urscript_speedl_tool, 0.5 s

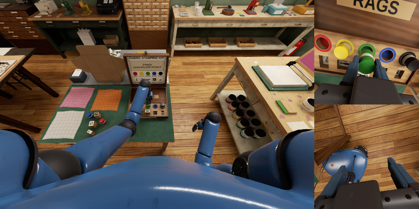R 331 785 260, 0 100 0, 100 0 0, 94. L -84 757 493, 0 100 0, 100 0 2, 35. Base. Head 0 58. Camera 1657, 0 85 53, 100 0 0

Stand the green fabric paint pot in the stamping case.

speedl(in_tool([0.000, 0.000, 0.000, 0.00, 0.00, 0.00]), a=5) # right
rq_move(0) # right
speedl(in_tool([-0.001, 0.001, 0.053, 0.00, 0.00, 0.00]), a=5) # left
rq_move(176) # left
set_base([0.000, 0.000, 0.000])
set_head([0.00, 0.00])
